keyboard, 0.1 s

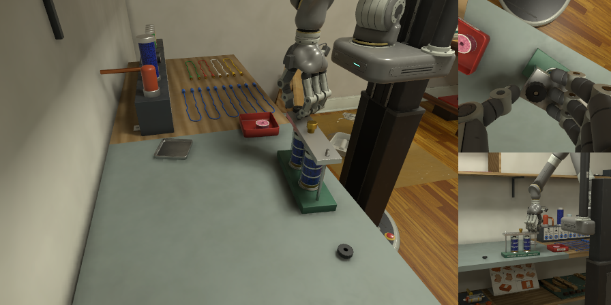R 194 359 768, 0 100 0, 60 0 -80, 42, tips 0 -34 176, 30 31 178, 0 32 178, -30 31 178. Base. Camera 548, -1 56 83, 100 1 0

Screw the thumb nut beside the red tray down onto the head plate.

> e1 x4 thumb 0 3 0 index 0 -2 0 middle 0 -3 1 ring 0 -2 0
